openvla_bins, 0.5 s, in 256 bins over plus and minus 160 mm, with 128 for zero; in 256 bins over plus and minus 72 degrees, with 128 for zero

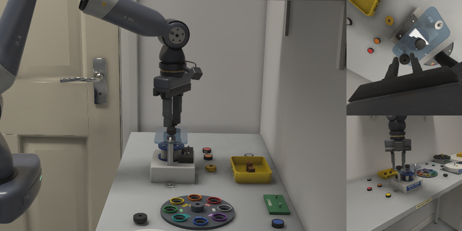R -3 13 1343, -1 96 26, -52 22 -83, 33. Camera 1340, 1 -97 -26

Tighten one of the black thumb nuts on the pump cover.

128 128 128 129 31 102 76
